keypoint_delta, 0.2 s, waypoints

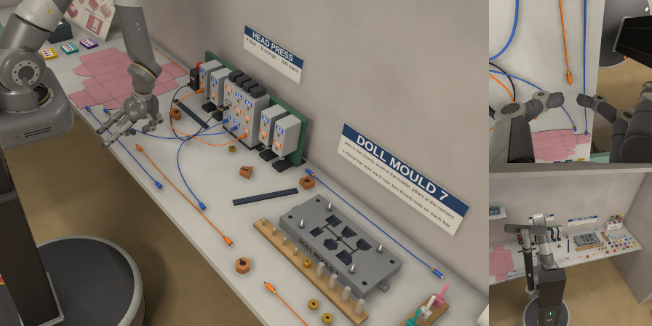R -301 1026 1305, -17 97 14, -87 -8 -49, 20, tips 0 -23 158, 30 125 157, 0 21 160, -30 125 157. Base. Camera 1107, 4 66 75, 100 -6 0

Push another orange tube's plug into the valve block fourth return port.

R504554496483499491505500492t500504498i500495504m500491496r500495504 B500500500
